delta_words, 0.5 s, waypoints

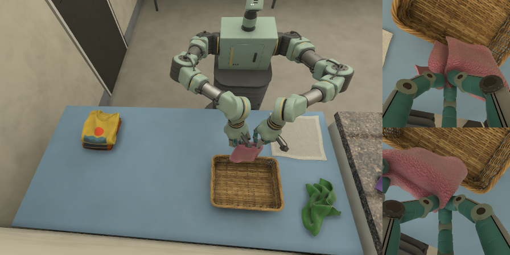R 138 816 385, 10 99 -7, -99 10 10, 1, tips 0 -17 144, 7 -1 146, -3 0 145. L 238 816 376, -17 98 -5, -58 -14 -80, 5, tips 0 10 145, 3 -7 145, -14 -1 146. Base. Camera 1835, -6 87 49, 100 7 0

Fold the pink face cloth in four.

R right 8 down 21 away 75 tipaway 8 open 36t500527483i462484465m533482465 L right 8 down 21 away 76 tipaway 8 tipright 1 open 33t500471479i470523467m540516465 B500500500
